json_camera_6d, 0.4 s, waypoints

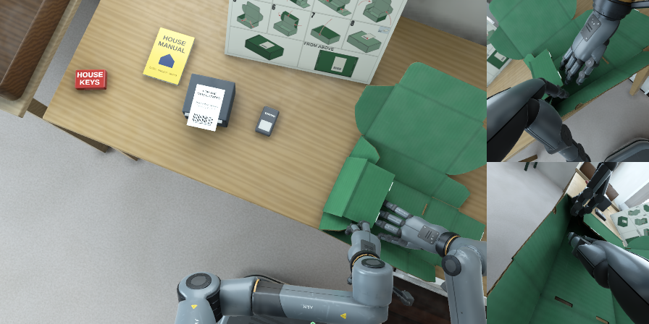R 424 193 1106, 3 13 99, -83 -55 9, 22, tips 58 103 74, 33 143 96, 6 140 114, -22 144 97. L 276 232 1010, -11 44 89, -34 82 -45, 96, tips 17 11 123, 29 -108 123, 6 -127 118, -18 -102 122. Base. Camera 1888, 0 -16 -99
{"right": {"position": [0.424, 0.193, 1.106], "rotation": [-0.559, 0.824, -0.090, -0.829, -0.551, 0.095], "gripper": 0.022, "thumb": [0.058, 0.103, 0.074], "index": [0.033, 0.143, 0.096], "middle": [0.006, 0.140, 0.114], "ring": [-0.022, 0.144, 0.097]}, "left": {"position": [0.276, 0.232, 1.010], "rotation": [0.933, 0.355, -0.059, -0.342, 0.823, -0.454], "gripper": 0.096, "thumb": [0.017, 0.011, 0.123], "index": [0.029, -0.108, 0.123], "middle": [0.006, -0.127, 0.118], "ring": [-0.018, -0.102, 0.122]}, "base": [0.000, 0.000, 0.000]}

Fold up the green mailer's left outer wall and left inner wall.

{"right": {"position": [0.424, 0.198, 1.114], "rotation": [-0.542, 0.834, -0.107, -0.839, -0.527, 0.136], "gripper": 0.020, "thumb": [0.058, 0.103, 0.074], "index": [0.033, 0.142, 0.097], "middle": [0.005, 0.137, 0.116], "ring": [-0.022, 0.144, 0.097]}, "left": {"position": [0.278, 0.230, 1.012], "rotation": [0.930, 0.360, -0.074, -0.351, 0.811, -0.468], "gripper": 0.096, "thumb": [0.017, 0.011, 0.123], "index": [0.029, -0.105, 0.124], "middle": [0.006, -0.121, 0.119], "ring": [-0.018, -0.104, 0.121]}, "base": [0.000, 0.000, 0.000]}
